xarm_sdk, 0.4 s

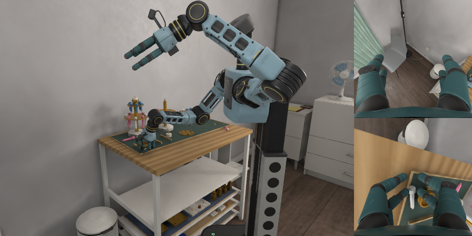R 560 -126 38, 36 -20 -91, 77 -48 41, 19, tips 18 -18 130, 19 17 129, -19 16 129, -19 -16 129. L 484 430 566, 84 0 -54, 0 -100 0, 112, tips 19 66 131, 19 -66 131, -19 -66 131, -19 66 131. Base. Camera 357 1202 606, 1 -96 -28, -100 -1 0
right.set_servo_cartesian([559.6, -125.5, 38.5, 156.0, -1.1, 58.5])
right.set_gripper_position(143)
right.move_thumb(18.2, -18.3, 129.6)
right.move_index(18.6, 16.7, 129.0)
right.move_middle(-18.6, 15.8, 129.2)
right.move_ring(-18.6, -16.2, 129.2)
left.set_servo_cartesian([484.2, 429.6, 566.3, 179.6, -57.0, 0.2])
left.set_gripper_position(850)
left.move_thumb(18.6, 66.1, 131.0)
left.move_index(18.6, -66.1, 131.0)
left.move_middle(-18.6, -66.1, 131.0)
left.move_ring(-18.6, 66.1, 131.0)
base.move(0.0, 0.0, 0.0)

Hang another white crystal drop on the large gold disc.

right.set_servo_cartesian([558.3, -132.1, 25.1, 156.0, -1.2, 58.6])
right.set_gripper_position(193)
right.move_thumb(18.2, -21.1, 131.6)
right.move_index(18.6, 20.6, 131.4)
right.move_middle(-18.6, 21.0, 131.3)
right.move_ring(-18.6, -21.1, 131.4)
left.set_servo_cartesian([484.3, 429.6, 566.3, 179.9, -57.0, 0.0])
base.move(0.1, 0.1, 0.0)
